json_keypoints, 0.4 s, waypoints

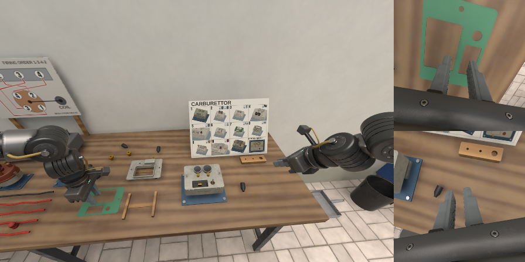R 520 -250 1036, 46 34 -82, 59 -81 0, 14. L 371 438 906, 0 0 -100, -98 -20 0, 25. Base. Camera 135 10 1475, 77 9 -63, 12 -99 0
{"right": {"points": [464.5, -290.6, 1134.3, 510.1, -236.2, 1036.1, 530.1, -263.4, 1036.1]}, "left": {"points": [371.4, 438.4, 1026.0, 349.1, 433.6, 906.1, 392.9, 442.7, 906.0]}, "base": [0.0, 0.0, 0.000]}

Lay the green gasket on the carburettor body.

{"right": {"points": [464.4, -290.3, 1134.3, 510.0, -235.9, 1036.1, 530.0, -263.1, 1036.1]}, "left": {"points": [372.2, 434.7, 980.8, 349.9, 429.9, 860.9, 393.7, 439.1, 860.7]}}
